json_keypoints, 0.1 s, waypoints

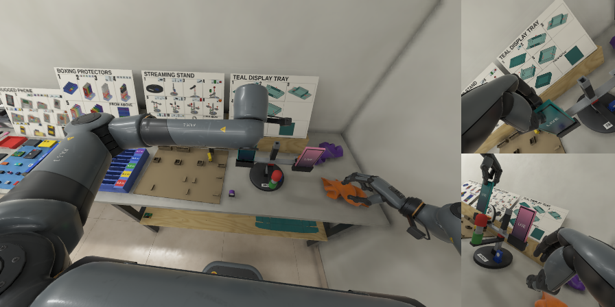R 433 -403 186, 32 49 -81, 82 28 49, 37, tips 17 20 123, 26 73 124, 6 73 125, -13 40 66. L 531 -18 330, 2 3 -100, -100 0 -2, 2, tips 17 -36 123, 24 -55 124, 6 -54 124, -13 -42 57. Head 6 50. Camera 127 7 708, 64 7 -77, 10 -99 0
{"right": {"points": [394.7, -461.1, 283.7, 409.5, -410.8, 172.1, 456.1, -394.7, 199.9], "thumb": [17.0, 20.1, 123.2], "index": [25.9, 73.3, 124.3], "middle": [5.6, 73.1, 124.7], "ring": [-13.1, 40.2, 66.4]}, "left": {"points": [528.6, -21.3, 449.8, 519.6, -18.2, 329.6, 541.8, -18.2, 330.0], "thumb": [16.6, -35.8, 122.8], "index": [24.2, -54.8, 124.4], "middle": [5.6, -54.3, 123.6], "ring": [-13.5, -42.1, 57.2]}, "head": [0.102, 0.873]}

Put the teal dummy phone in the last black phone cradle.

{"right": {"points": [395.8, -459.9, 284.7, 409.8, -410.2, 172.7, 456.4, -393.7, 200.2], "thumb": [16.3, 19.3, 123.4], "index": [25.8, 73.2, 124.3], "middle": [5.6, 73.9, 124.7], "ring": [-13.2, 40.0, 66.2]}, "left": {"points": [528.3, -20.5, 444.5, 520.3, -17.7, 324.4, 540.3, -17.8, 324.7], "thumb": [22.7, -72.2, 103.6], "index": [23.2, -35.5, 115.2], "middle": [5.6, -37.7, 113.9], "ring": [-13.2, -41.3, 57.7]}, "head": [0.096, 0.873]}
